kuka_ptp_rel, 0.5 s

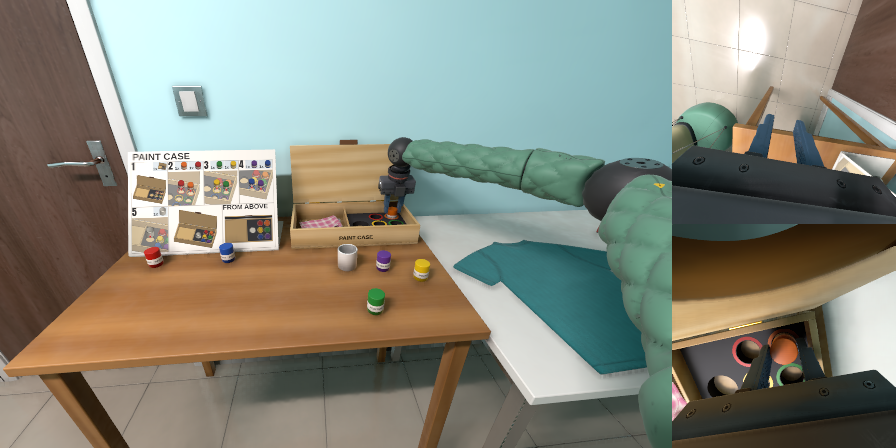R joints 103 48 -104 76 93 -79 37, 958 -430 852, 17 -3 -98, -16 -99 0, 35. L joints 103 70 -87 96 95 -104 -75, 741 564 963, 0 1 -100, 98 -19 0, 29. Torso joints 455. Base. Camera 151 -21 1244, 86 -22 -46, -24 -97 0

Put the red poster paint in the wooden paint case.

R: PTP_REL {A1 -0.01, A2 -0.02, A3 -0.01, A4 0.00, A5 -0.03, A6 -0.05, A7 0.00}
R: GRIP(50.0)
